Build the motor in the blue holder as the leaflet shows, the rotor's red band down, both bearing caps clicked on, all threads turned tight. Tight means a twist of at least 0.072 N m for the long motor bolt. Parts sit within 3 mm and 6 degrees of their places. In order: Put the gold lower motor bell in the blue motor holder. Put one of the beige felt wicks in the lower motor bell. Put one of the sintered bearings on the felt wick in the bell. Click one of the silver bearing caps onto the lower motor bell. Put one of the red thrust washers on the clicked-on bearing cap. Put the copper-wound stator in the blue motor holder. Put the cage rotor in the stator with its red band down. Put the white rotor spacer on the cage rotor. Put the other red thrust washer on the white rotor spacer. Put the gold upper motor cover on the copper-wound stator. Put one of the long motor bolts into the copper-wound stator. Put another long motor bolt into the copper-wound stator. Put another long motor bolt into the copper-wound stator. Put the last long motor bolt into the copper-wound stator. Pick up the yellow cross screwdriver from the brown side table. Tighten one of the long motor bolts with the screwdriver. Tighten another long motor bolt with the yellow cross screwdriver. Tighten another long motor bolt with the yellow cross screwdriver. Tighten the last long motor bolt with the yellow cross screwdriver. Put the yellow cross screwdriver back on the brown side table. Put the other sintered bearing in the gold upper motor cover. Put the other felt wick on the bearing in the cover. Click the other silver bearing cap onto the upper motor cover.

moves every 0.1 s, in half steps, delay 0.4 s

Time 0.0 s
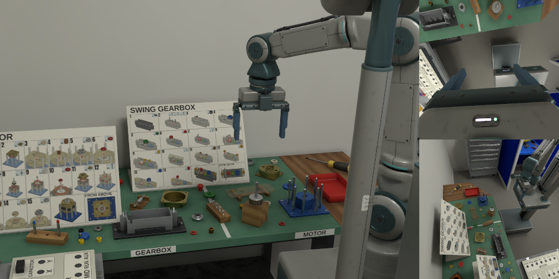C521 R532622577500600500599500516110e599546521

hold
R500494500
R500482500e500482500
R500466500e500464500
R500452500e500456500
R500448500e502458499
R500454500e502458499
R502458499e500458500
R500460500e500458500
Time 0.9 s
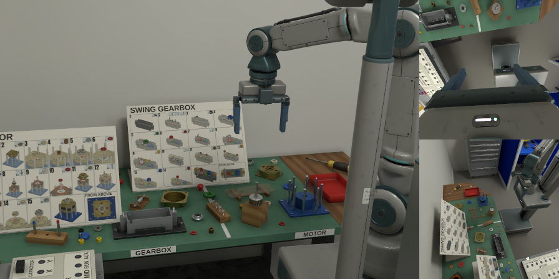C521 R532616577500600500599500516110e599542521

R500466500e498458501
R500482500e498468501
hold
hold
hold
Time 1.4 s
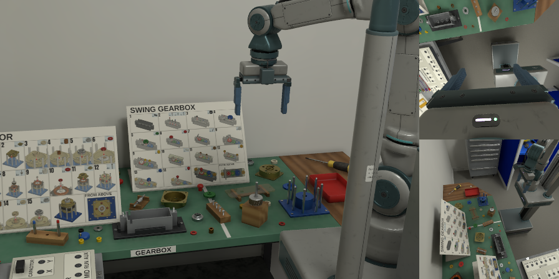C521 R532603577500600500599500516110e599528521

hold
hold
B506500500
B519500500
B534500500
B547500500
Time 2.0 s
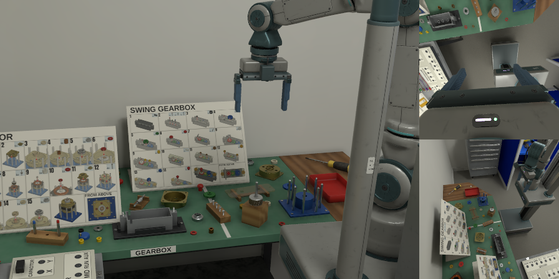C521 R532603577500600500599500516110e599527521

B554500500
B554500500
B548500500
B537500500
B522500500
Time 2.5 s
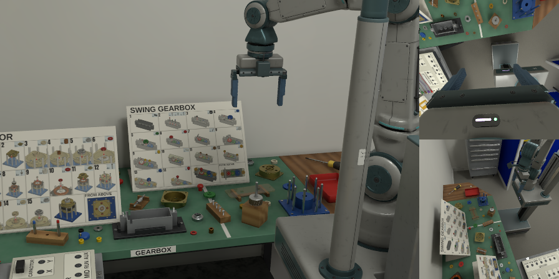C521 R530603589499600501599500516110e596527533

hold
hold
hold
hold
hold
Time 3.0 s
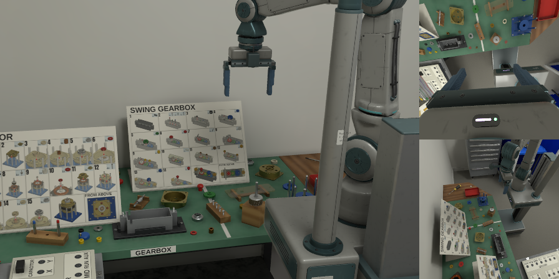C521 R526603612500600500599500516110e593527556

hold
hold
hold
R491510508
R477522516
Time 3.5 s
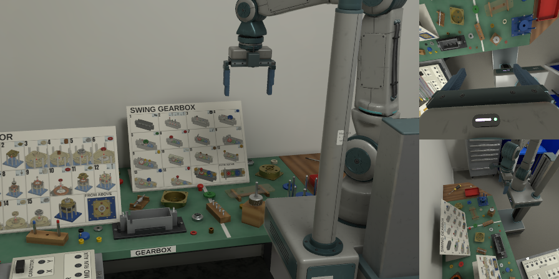C521 R526603611500600500599500516110e593527556

R461538529500502500500
R448552537500504500496
R435564547500506500500
R426574555500506500500
R421580558500508500500
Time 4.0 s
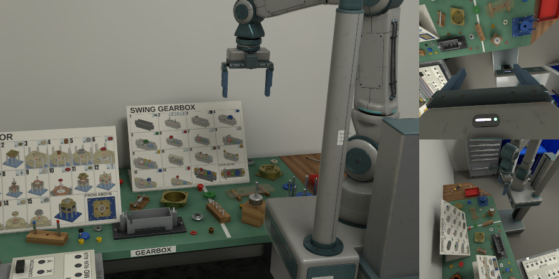C521 R523606614500600500599500516110e587527560

R419582559501508502495
R419580559501510502500
R421580558501510502497
R424586556501510502500
R428592554501510502500
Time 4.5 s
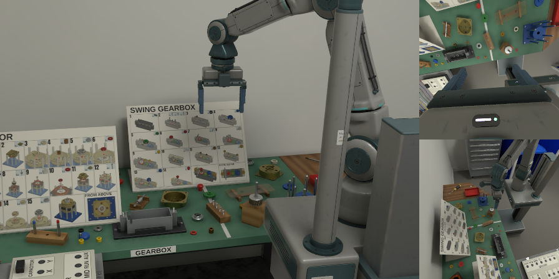C521 R506623626500600500599500511106e570533574

R435600547500510500500
R445608541500508500500
R455614534501508502500
R465618526501508502497
R476620517501508502500
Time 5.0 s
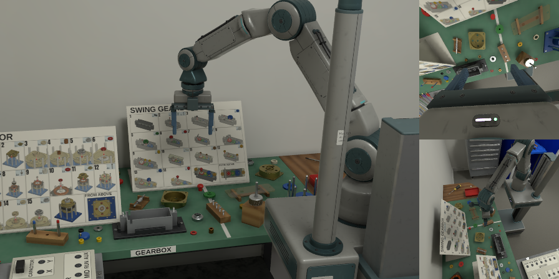C521 R484648642500600500600500501098e543554593

R486620511501506502500
R494606506
R498588501
R500562500
R500540500
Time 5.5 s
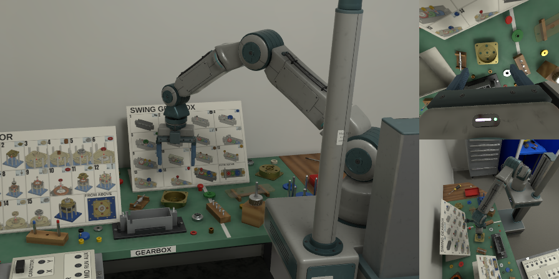C521 R474677648501600500600499494095e532572602

R500518500
hold
hold
hold
hold
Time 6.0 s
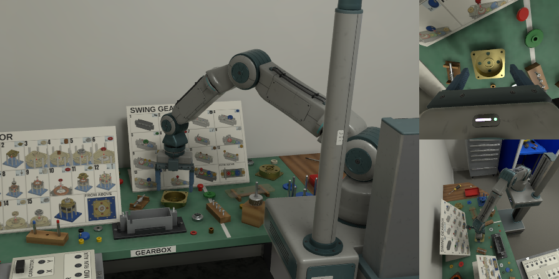C521 R473698649500600500600500493095e527584606

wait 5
R500508500
R500516500
R500524500
R500526500
R500524500
R500516500
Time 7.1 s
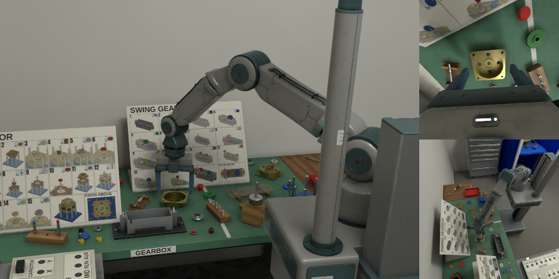C521 R473699649500600500600500494095e526585606

R500508500
R500502500
hold
R502500499500502500481
hold
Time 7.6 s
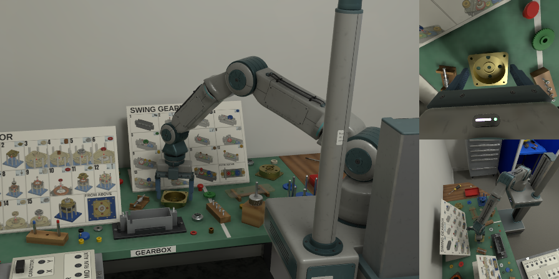C521 R473705649500600500600500494095e525589607

R500500500500500500500
hold
hold
R500498500500500500491
hold
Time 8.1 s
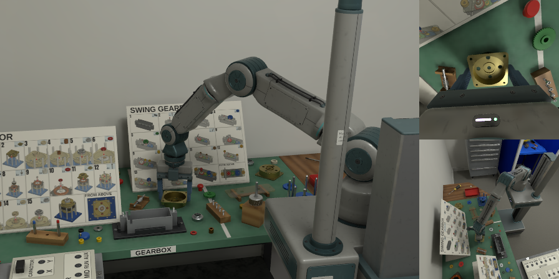C521 R473705649500600500600500493082e525590607

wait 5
R502482499
R504464500
R521444499500498500500
R546436498500496500500
R580446496500494500500
R609460494500492500500
R625468493499490498500
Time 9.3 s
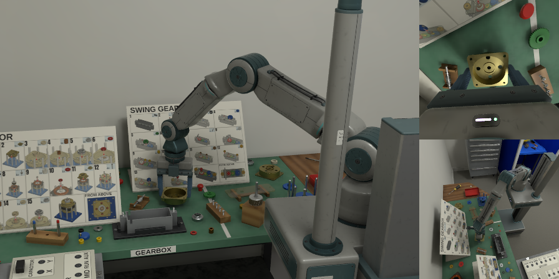C521 R474700649500600500600500493082e526587606

R627468492499490498500
R627470492499490498500
R625470493500490500500
R625470493500488500500
R625470493499488498500
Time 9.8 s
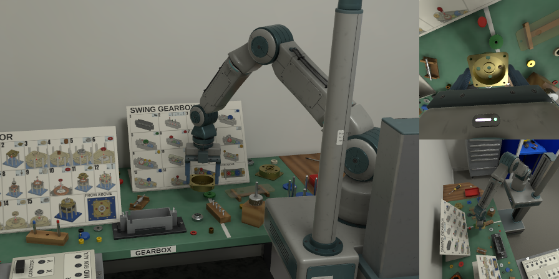C521 R499688648500600500600500500082e539567606

R625470493499488498500
R625470493500490500500
R627470492500490500500
R625470493499490498500
R623470494499490498500
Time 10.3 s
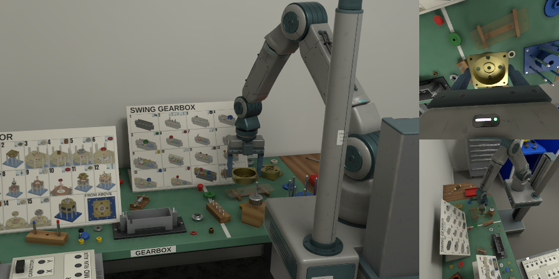C521 R536680647500600500599500512082e564549605

R618476493500492500500
R597498494500494500500
R569524497
R535536500499498498500
R512534500
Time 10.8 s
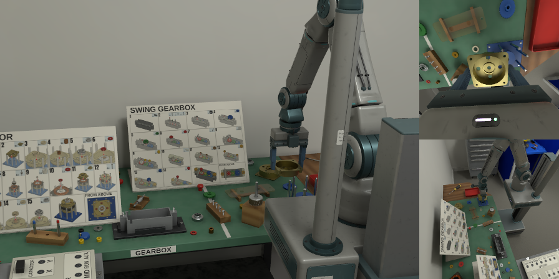C521 R570672645500600500598500521082e585540600

R502518499
hold
R500500500
hold
hold
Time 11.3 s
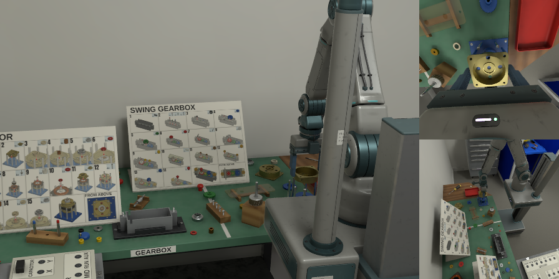C521 R579679645500600500597500523082e589542605

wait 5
R502502499
R502508499
R503510498
R502510499
R502510499
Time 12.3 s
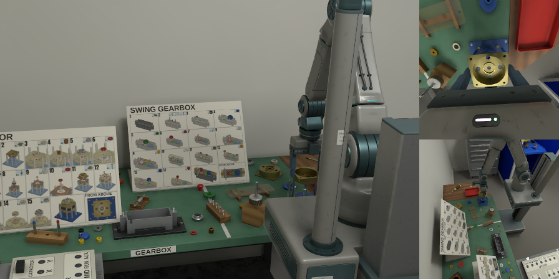C521 R579680645500600500597500523082e589543605

R500510500
R500510500
R500510500
R500510500
R500510500
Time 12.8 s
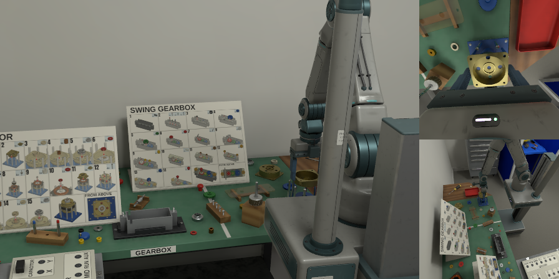C521 R580682645500600500597500523082e588544607

R500512500
R500512500
R500510500
R500510500
R500510500
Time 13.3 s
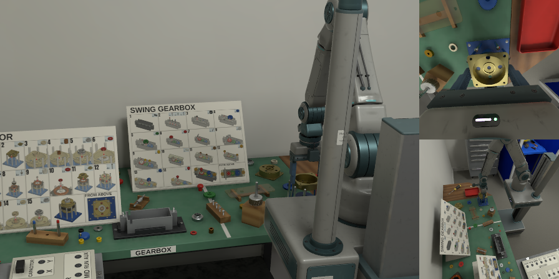C521 R580685645500600500597500523082e588546610

R500510500
R500510500
R500510500
R500510500
R500510500
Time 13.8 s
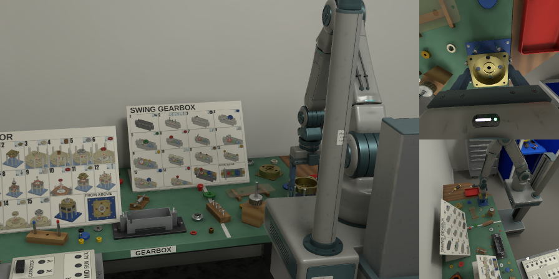C521 R580688645500600500597500523082e587548612

R500510500
R500510500
R501510497
R501508497
R500504500
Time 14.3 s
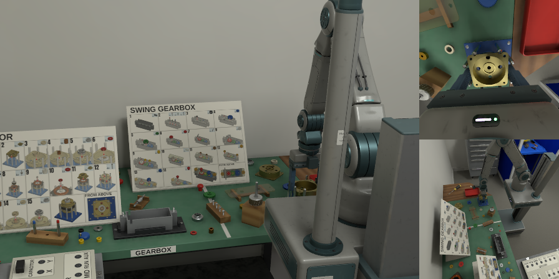C521 R580692645500600500597500523082e587550615

R500502500500500500510
R500500500500500500509
hold
hold
hold
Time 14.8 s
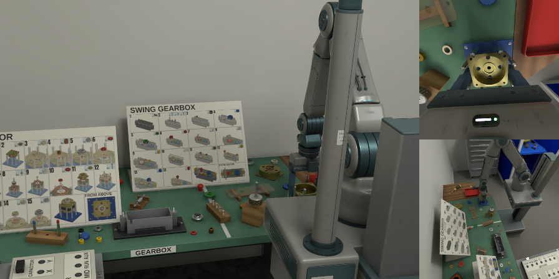C521 R580694645500600500597500523083e586552617

hold
R500484500
R500466500
R502448499
R500438504500500500494
R496440528503500501500
R492452559506500501490
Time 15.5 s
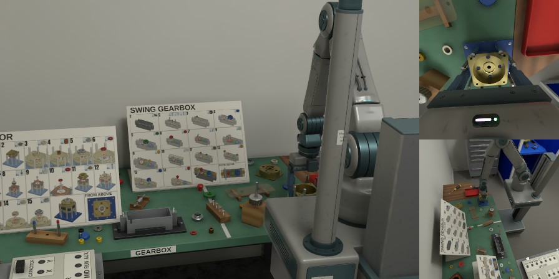C521 R580693645500600500597500523091e586551616

R487480593506500501500
R483508616508500502488
R482522626508500502500
R483522628511500503487
R483520628513500502500
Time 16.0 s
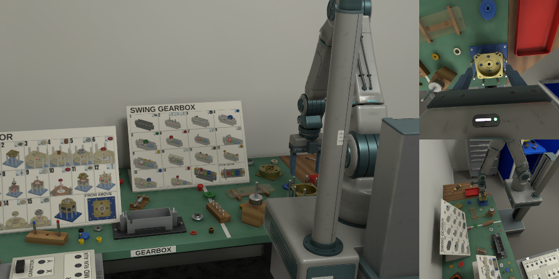C521 R578678653500600503597500523076e589545608

R481520629513500502488
R481522629514500503500
R481522629514500503497
R483522628514500503500
R481522629511500503500
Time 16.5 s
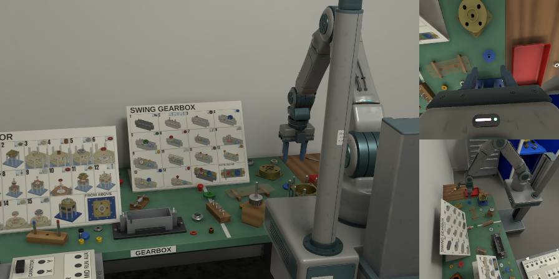C521 R573682687498599511597499523039e586560625

R482522626511500503500
R484526618511500503500
R487542590508500502500
R492556556506500501500
R495554526
